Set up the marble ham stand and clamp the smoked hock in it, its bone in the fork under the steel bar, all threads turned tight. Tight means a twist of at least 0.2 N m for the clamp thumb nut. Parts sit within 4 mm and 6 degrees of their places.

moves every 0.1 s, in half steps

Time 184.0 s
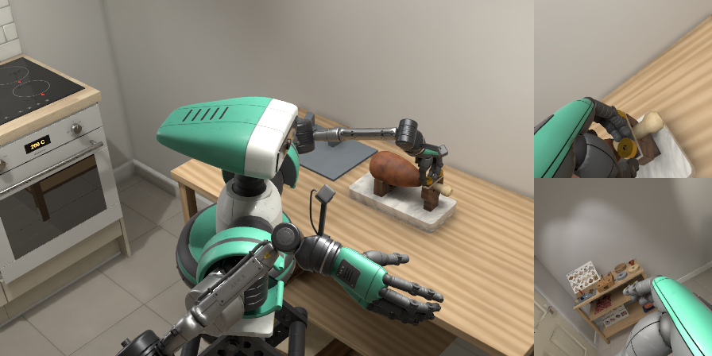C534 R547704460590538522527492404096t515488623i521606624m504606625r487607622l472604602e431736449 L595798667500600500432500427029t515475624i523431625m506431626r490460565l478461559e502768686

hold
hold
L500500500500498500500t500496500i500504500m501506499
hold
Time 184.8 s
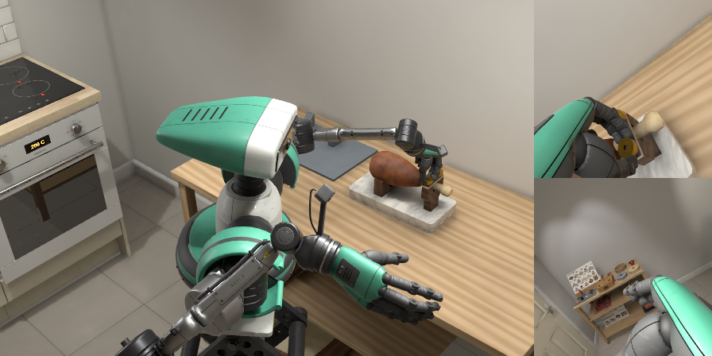C534 R547704461590538522527492404096t515488623i521606624m504606625r487607622l472604602e431736449 L595798668500600500429500429021t515471624i523435625m506435626r490460565l479461559e501767687

L500502502500568502500t502475491i498511496m499513494
L500500502500594502500i498511496r500500497l501500497
L498498500500598500500t502475490i498512496m500512495r500500497l501499498
L500498498498594500500t502473489i499513496m500513495l501499498
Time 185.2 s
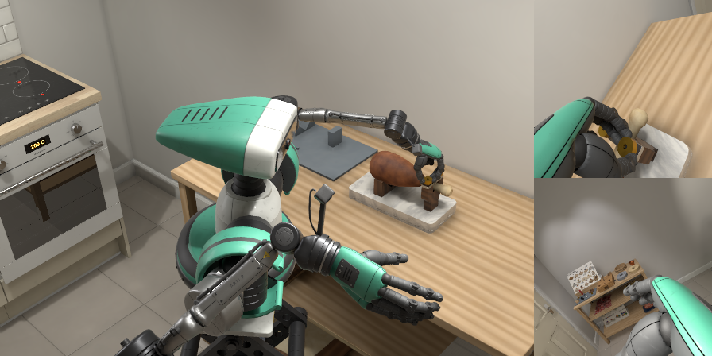C534 R546704460590538522527492404096t515488623i521606624m504606625r487607622l472604602e430736449 L594798668499600501404499474018t516469624i523436625m505436624r491460562l479461556e490749693

L504498498498588498500t501473489i498514495m500514494r499500497l500500498
L504496502498584498500t501475490i498513496m500513494l500500498
L502498504500584500500t501477491i498511496m500512495r500499497l500500498
L500500504500594500500t500478492m500511495r500499498l500499498
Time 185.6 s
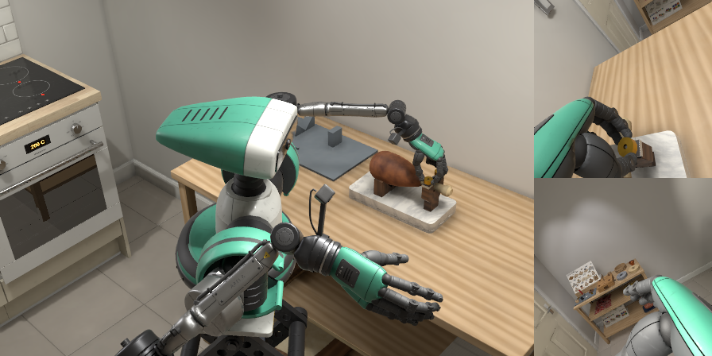C534 R546704460590538522527492404096t515488623i521606624m504606625r487607622l472604602e430736449 L595798668499600500411499545018t516469623i523436625m505436625r490460558l479460553e492754692

L500500502500606500500t500480493i499510497r500499498
L500502498500610500500m501510496r500499499l500499499
L500500496500606502500t499484495i499508498m501508497
L500500496502572502500t500494498i499503499m500503499
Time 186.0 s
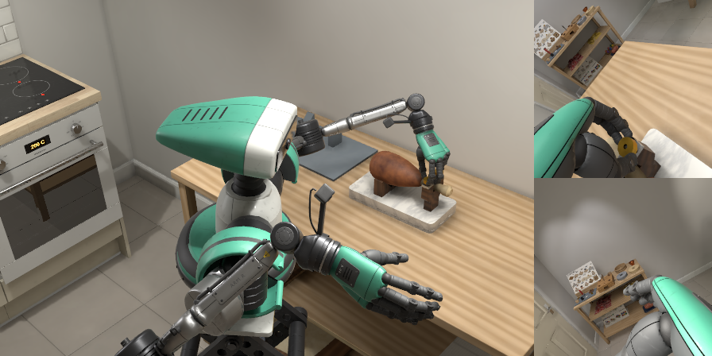C534 R546704461590538522527492404096t515488623i521606624m504606625r487607622l472604602e431736449 L595798668500600500469501595019t516469624i524436625m506436625r490459557l478459552e511768682

L500498496502530502500t501500500i500499500m499500500r500501501l500501501
Lt500501500i500498500m499499500
L496500500500498500500t500501500i500498500m500498500
L498498502500466500500t500501500i500497500m500498500
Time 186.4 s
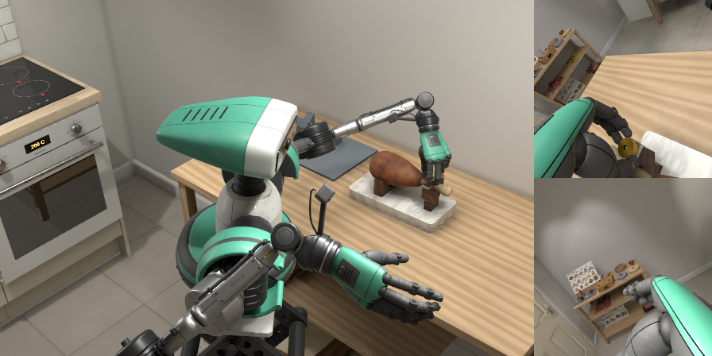C534 R546704461590538522527492404096t515488623i521606624m504606625r487607622l472604602e431736449 L595798668500600500482500598023t516472624i523434625m505434625r491460558l478460553e515768680

L500496502500428500500t500502500m500497500e427488543
L498496502500408500500i499500500m500498500
L498496500500404500500t500502500i499500500r500500502l501500502
L500496500500404498500i500499500l501501503
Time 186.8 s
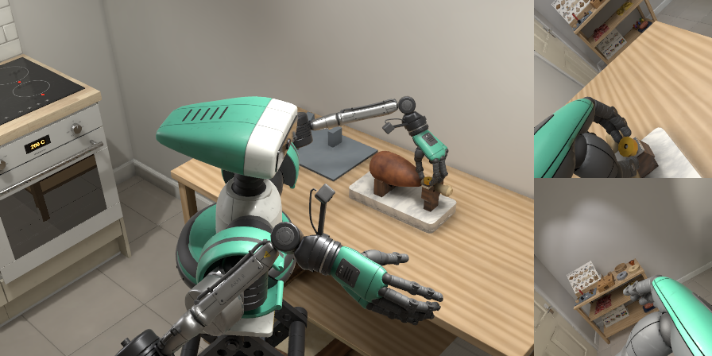C534 R546704461590538522527492404096t515488623i521606624m504606625r487607622l472604602e431736449 L594798668499600500428499569027t516474624i523433625m505432625r491460558l478460553e497762689

L502496498500406498500t499502500m501499500l500501504
L502496494500412498500r500500502l500501502e468382512
L502500494500416498500l500500502
L500502496498416498500r500500502e504516502
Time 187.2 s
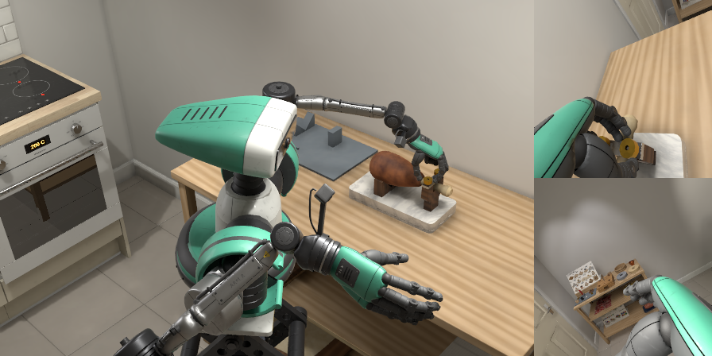C534 R546703461590538522527492404096t515488623i521606624m504606625r487607622l472604602e430735449 L594797668499600501401499517029t515475624i523431625m506431625r491460561l478461556e489741693

L500504502498410500500r500500502l500500502e516600494
L500504506500404500500
L504500500500404498500r500500502l500500502
L502500496500428500500r500500502l501500501
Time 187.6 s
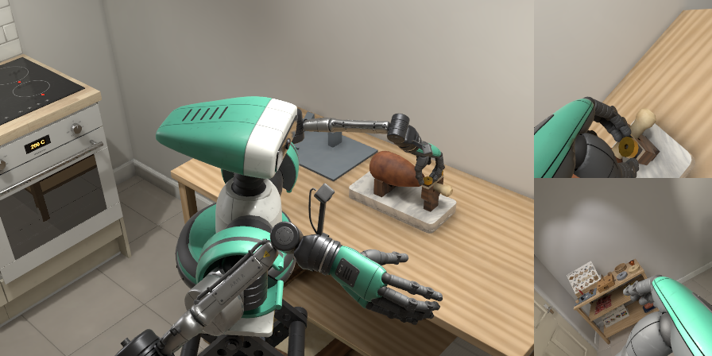C534 R546703461590538522527491404096t515488623i521606624m504606625r487607622l472604602e431736449 L595798668500600499418500443030t515476624i523431625m506431625r491460563l478461559e496763689

L500498496502466500500
Lr499500502
hold
hold
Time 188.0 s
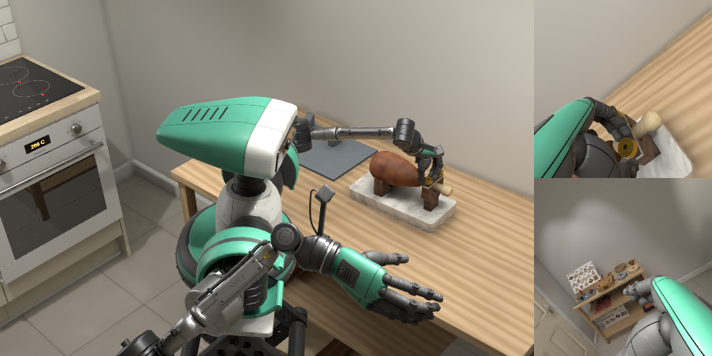C534 R546704460590538522527492404096t515488623i521606624m504606625r487607622l472604602e431736449 L595798668501600500427501432030t515476624i523431625m506431625r490460566l479461559e500767687

hold
Lt500498500i500502500m500503500
L500500500500498502500t500496500i500503500m500505500
hold
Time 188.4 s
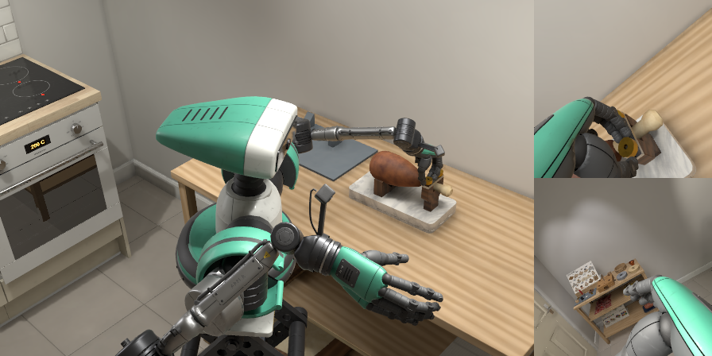C534 R547704461590538522527492404096t515488623i521606624m504606625r487607622l472604602e431736449 L595798668500600500427500431026t515474624i523433625m506433625r490460566l479461559e500767687

L500500500500500500500t500497500i500503500m500504500
L500500500500514500500t500497501i501503501m500499500
L500500500500534500500t500501500i500499500m500501499
L500500500500566500500t501485496i499506498m500508497r500500499l500500499
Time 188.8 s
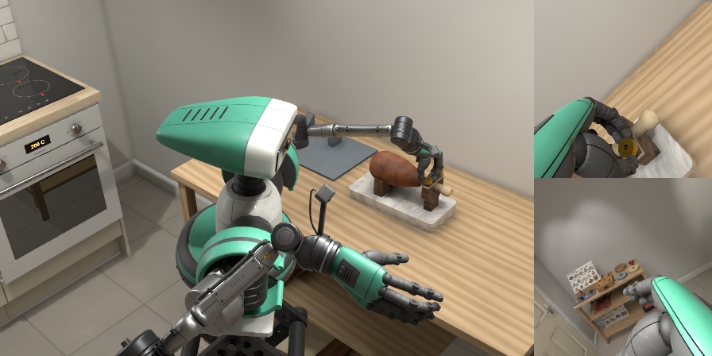C534 R547704460590538522527492404096t515488623i521606624m504606625r487607622l472604602e431736449 L595798668500600500416500446023t516472624i524434625m506434625r490460566l479461559e498765688

L498500500500594500500t502472489i498512495m499515494r500500497l500500497
L500498498498598500500t503466485i498516494m499517493l501500497e460366521
Re500500500 L502496496498590500500t501469486r500500497e484408506
L504494500498584498500t501470487i498516495r500500497l501499498
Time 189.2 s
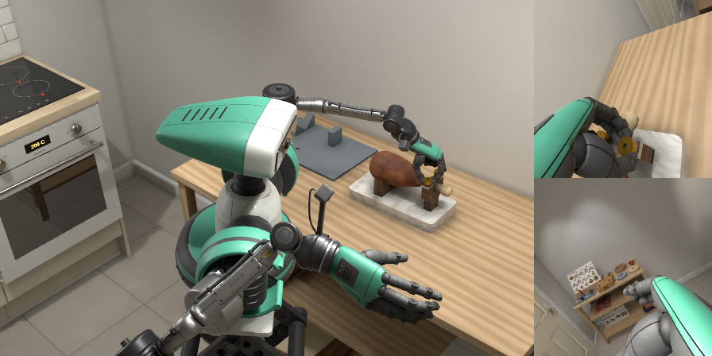C534 R546703461590538522527491404096t515488623i521606624m504606625r487607622l472604602e431736449 L594799668499600500400499505018t517469623i523436624m505436625r490460563l479461556e489743693

L504494502500584498500t500472488i498515495l500500498
L502496504500586500500t499475490i498513496m500514494r500500497l500500498
L498498502500594500500t499479492i498511497m500512496r500499497l500500498
L498500500500604500500t498481493i499510497m501510496l500499498
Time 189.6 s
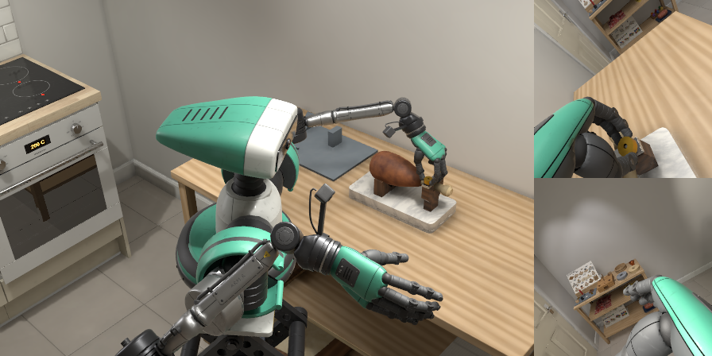C534 R546704461590538522527492404096t515488623i521606624m504606625r487607622l472604602e431736449 L595798668500600500424500565018t517469624i523435625m505436625r490460559l479460554e496761690

L498500498500610500500t498484494i499509497m501510496r500499498l500499498
L500500496500608502500t498487496i499508498m500508497
L500498496502574502500t499494499i499503500m499503499l501500500
L498498498502532502500t500499500i500499500m499500500r500500501l500501501
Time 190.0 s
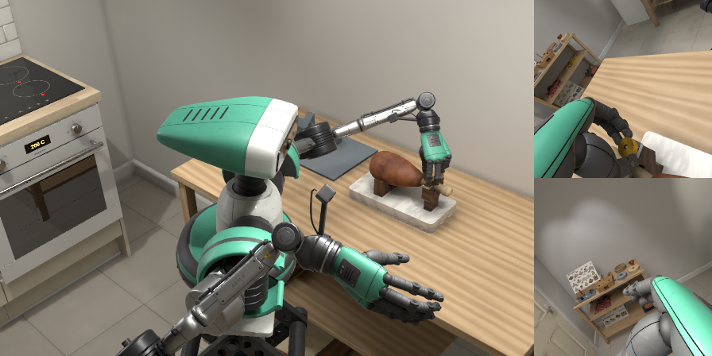C534 R547704461590538522527492404096t515488623i521606624m504606625r487607622l472604602e431736449 L595798668500600499487501599020t517471624i524436625m505436625r490459557l479460552e516767679

L496498502502510502500t501499500i500498500m500498500
L496498502502500500500t500500499i500497500m500498500
L498498500502468500500t500501499i500497500m500498500
L500498500500430500500t500503500i500496500m500496500
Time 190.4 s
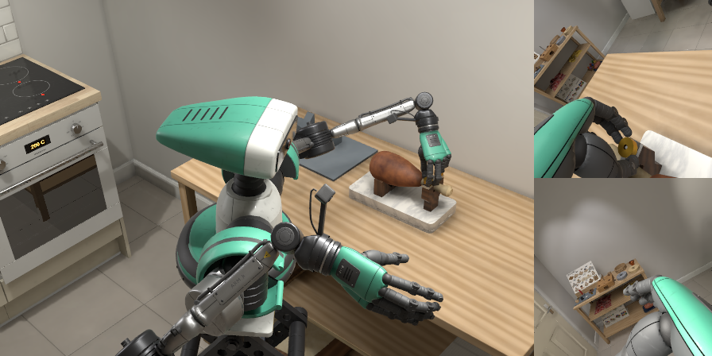C534 R547704461590538522527492404096t515488623i521606624m504606625r487607622l472604602e431736449 L595798668500600500473499596025t517473624i524432625m505433625r490459558l478460553e514768680

L500496502500408500500i500499500m500497500e407480551
L498494502500404500500t500503500r500500502l501500502
L498494500500404498500t499502500i499500500r500500503
L500498498500404498500i500499500m501500500r500500504
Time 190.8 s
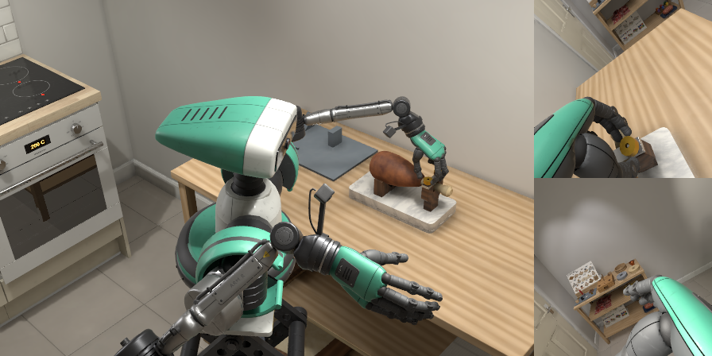C534 R546704461590538522527492404096t515488623i521606624m504606625r487607622l472604602e430736449 L594797669499600501416499554030t517476624i523431625m505431625r490459561l479460555e495759690

L502498496500408498500t499500500r500500504l500500502
L504498494498414498500t499500500e478406506
L502502494498416498500r500500502l500500502
L500504500500410500500r500500502l500500502e514572496
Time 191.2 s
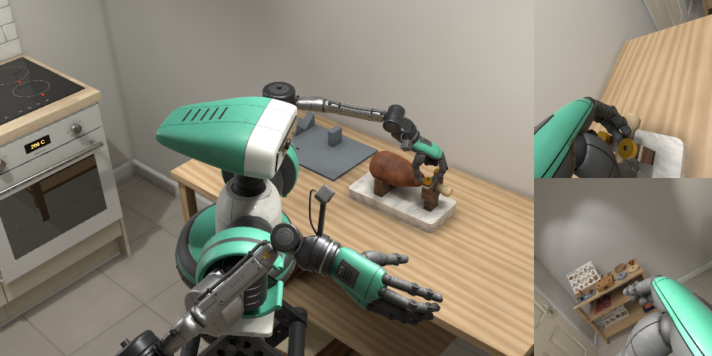C534 R546704460590538522527492404096t515488623i521606624m504606625r487607622l472604602e431736449 L594798667499600500400499500030t516476624i524430625m506431625r490460564l478461557e489742693

L500504504500404500500
L502500502500402498500l500500502
L500500500500424498500r500500501
L500498496500462500500l501500501
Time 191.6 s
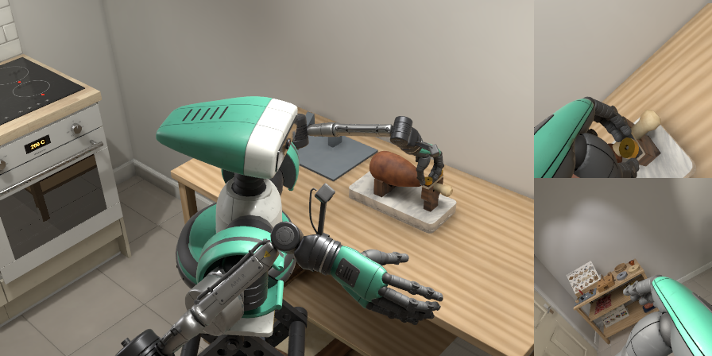C534 R547704461590538522527492404096t515488623i521606624m504606625r487607622l472604602e431736449 L595798668501600499423500436030t516476624i524430625m506431625r490460566l478461559e497764689

L500500498
hold
hold
hold
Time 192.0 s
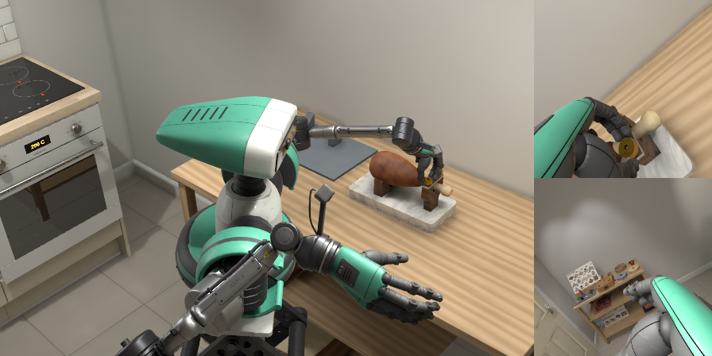C534 R546704461590538522527492404096t515488623i521606624m504606625r487607622l472604602e431736449 L595798668500600500424500435030t516476624i524430625m506431625r490460566l479461559e499766688

L500500500500514500500
L500500498500526500500t499498500i500502500m500503500
L498500500502520500500t499496500i500504500m500505500
L500498500500506500500i500504500m500505500
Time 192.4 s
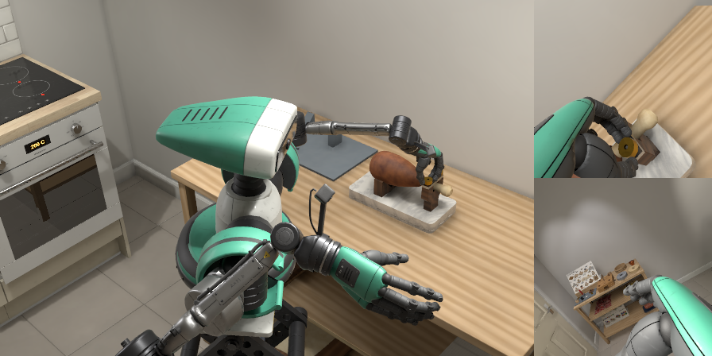C534 R546704461590538522527492404096t515488623i521606624m504606625r487607622l472604602e431736449 L595798668500600500417500445026t515474624i524432625m506433625r490460566l479461559e496763689

Lt500497500i500504500m500504500
L500500500500500500500t500497500i500503500m500501499
L500500500500514500500t500501500i499500500m500502499
L500500500500534500500t502486496i499506498m500508497r500500498l500500499
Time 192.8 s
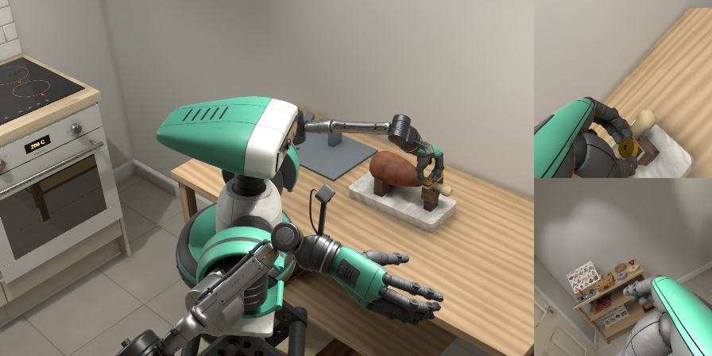C534 R547704461590538522527492404096t515488623i521606624m504606625r487607622l472604602e431736449 L595798668500600500413500452022t515472624i523435625m506435625r490460566l479461559e496762690

L498500500500564502500t503475491i498512496m499514495r500500497l500500497
L498500498500588502500t502476492m499512495
Re500500500 L500498498500592500500t501476491i498512496m499513494r500500497l501500497e478398508
L502496498498584498500t501475490i498513495m500514494r500500497
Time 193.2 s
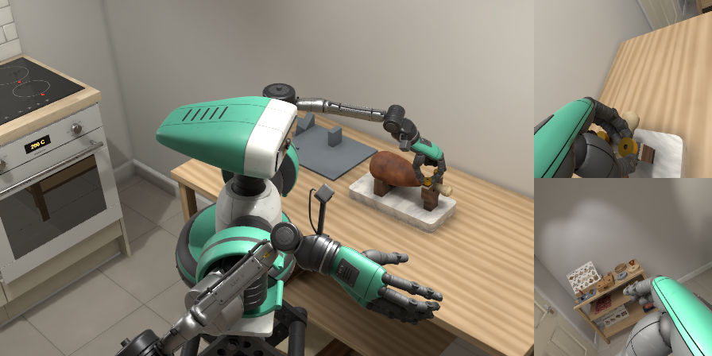C534 R546704461590538522527492404096t515488623i521606624m504606625r487607622l472604602e431736449 L594798668499600501401499511018t516470624i523436625m505437625r490460562l479460556e489743693

L502496502498582498500t501473489i499514495r500500497l501499498
L502498504500588500500t501476491i499512496m500513495r500500497l500500498
L500498504500594500500t500479492i499510497m500512495l500500498
L500500500500600500500t500481493i498509497m500511495r500499497l500500498
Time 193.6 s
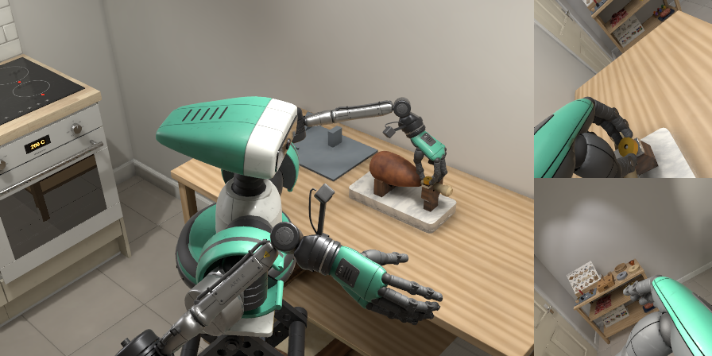C534 R546704461590538522527492404096t515488623i521606624m504606625r487607622l472604602e431736449 L595798669500600500429500570018t516470624i524436625m506437625r491460559l479460553e495760690

L500502496500604500500t500483494m500510496l500499498
L498502496502604502500t499484495i498508498m500509497
L498500498502588502500t500490497i499505499m500505498
L500498498502550502500t500498500i500501500m500501500r500500501l500501501
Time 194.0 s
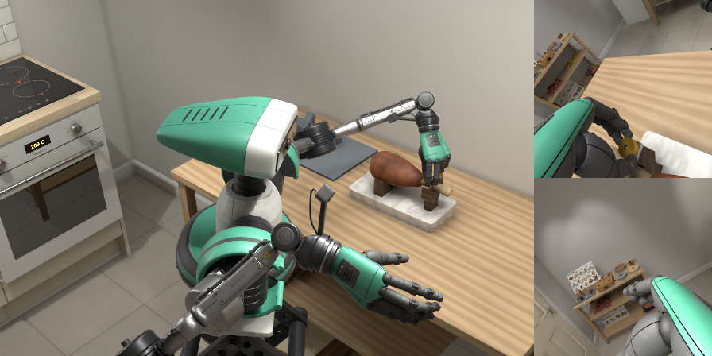C534 R547704461590538522527492404096t515488623i521606624m504606625r487607622l472604602e431736449 L595798668501600499489501599019t515471624i523437625m506437625r491459557l479459552e515767679

L498500500502518502500t501500500i501499500m500499500
Lt500501500i500498500m500498500
L498500500502486502500i500498500m500498500
L500498500500448500500t500502500i500497500m500497500
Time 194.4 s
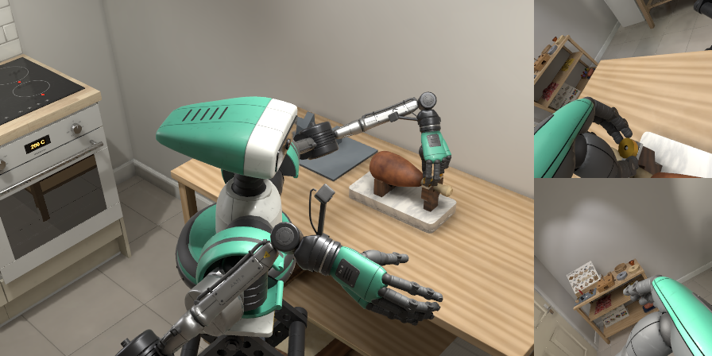C534 R547704461590538522527492404096t515488623i521606624m504606625r487607622l472604602e431736449 L595798668500600500483500599024t516474624i524434625m506434625r491459558l478460553e517767678

L500496502500416500500t500502500m500497500e413490551
L498494502500402500500
L498494502500400498500i500499500m500498500r500500502l500500502
L500496500500402498500t500501500i500499500r500502503
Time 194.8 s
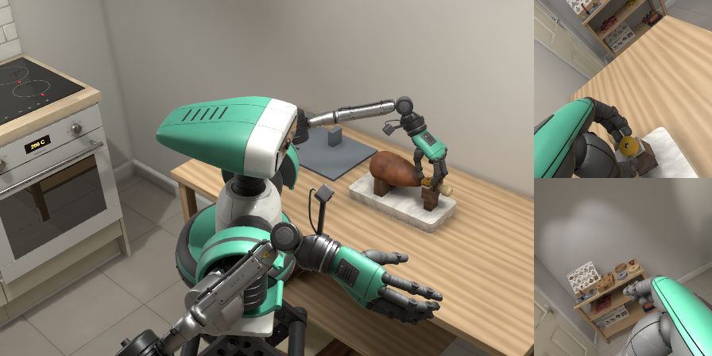C534 R546703461590538522527492404096t515488623i521606624m504606625r487607622l472604602e431736449 L594798669499600501422499563028t516475624i524432625m506431626r491459560l478460554e497761689

L502496496500406498500i500499500r500502503l500499503
L502498494500410498500r500500502l500500503
L502500494498414498500r500500502
L500500496498412498500r500500502l500500502
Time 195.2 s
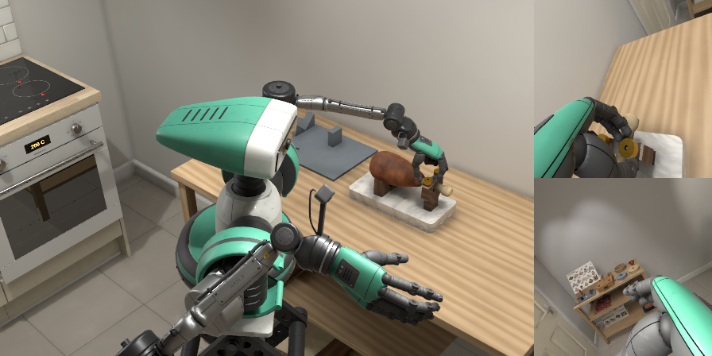C534 R546704460590538522527492404096t515488623i521606624m504606625r487607622l472604602e431736449 L594798668499600500400499501029t515475624i524431625m506431626r491460563l478460557e489742693

L500500502500404500500r499500502l500500502e520608492
L500502504500400500500r499499503l501501502
L502500500500400498500r500500502l501500501
L502504498500400500500r500500501l501501501
